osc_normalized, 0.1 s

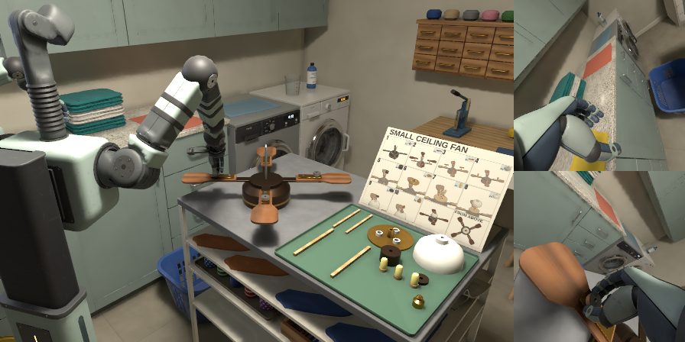R 488 -256 116, 0 0 -100, 95 33 0, 21, tips 13 23 104, 18 55 105, 4 56 105, -11 51 102. L 426 331 282, 0 0 -100, -99 -17 0, 48, tips 13 -9 104, 17 -70 106, 4 -70 105, -10 -71 103. Base. Camera -704 -768 712, 87 26 -42, 28 -96 -1

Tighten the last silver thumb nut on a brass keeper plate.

[-0.001, -0.005, -0.001, 0.000, 0.001, -0.248, 0.86, 0.000, 0.000, 0.000, 0.000, 0.000, 0.000, -0.002, -0.008, -0.005, 0.000, 0.000, 0.000, -0.001, -0.003, 0.001, 0.000, 0.000, 0.000, -0.20, 0.000, 0.000, 0.000, 0.000, 0.000, 0.000, 0.000, 0.000, 0.000, 0.000, 0.000, 0.000, 0.000, 0.000, 0.000]
